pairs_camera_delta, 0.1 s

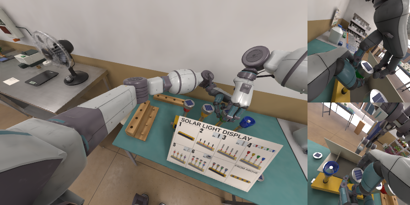R 379 49 521, -2 65 76, -51 65 -57, 63, tips 21 16 153, 34 100 155, 9 100 154. L 387 72 558, -21 94 -26, -97 -17 16, 21, tips 22 -29 153, 23 -85 155, 9 -56 78. Base. Camera 690, 0 -66 -75

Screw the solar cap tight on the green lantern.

R: position x=-1 y=+0 z=-1 rotation rx=+0.0 ry=-17.4 rz=-21.3 grip=-5 thumb thumb_x=+0 thumb_y=+1 thumb_z=+0 index index_x=+0 index_y=-1 index_z=+0 middle middle_x=+0 middle_y=-1 middle_z=+0 | L: position x=+0 y=-1 z=+0 rotation rx=+0.1 ry=+0.0 rz=-0.1 grip=-15 thumb thumb_x=+4 thumb_y=-31 thumb_z=-9 index index_x=+4 index_y=+30 index_z=-10 middle middle_x=+0 middle_y=+0 middle_z=+0 | base forward=+0 left=+0 turn_left=+0.0
